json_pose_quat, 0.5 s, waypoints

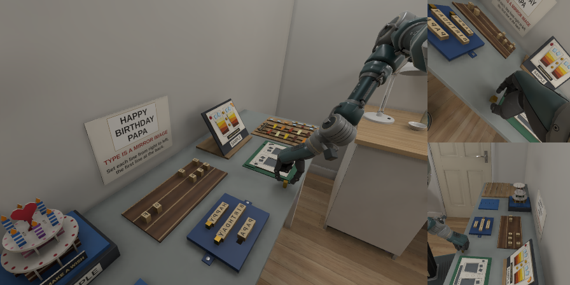R 258 -327 836, -1 1 -100, 100 -10 -1, 15, tips 15 26 124, 15 68 126, 7 43 74, -10 40 66, -21 39 60. Base. Camera 344 265 1284, 24 -84 -49, -96 -28 1
{"arm": {"position": [0.258, -0.327, 0.836], "rotation": [0.005, -0.740, -0.672, -0.001], "gripper": 0.015, "thumb": [0.015, 0.026, 0.124], "index": [0.015, 0.068, 0.126], "middle": [0.007, 0.043, 0.074], "ring": [-0.010, 0.040, 0.066], "little": [-0.021, 0.039, 0.060]}, "base": [0.000, 0.000, 0.000]}

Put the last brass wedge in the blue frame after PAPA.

{"arm": {"position": [0.258, -0.327, 0.825], "rotation": [0.001, -0.740, -0.672, -0.001], "thumb": [0.014, 0.025, 0.124], "middle": [0.006, 0.044, 0.074]}}
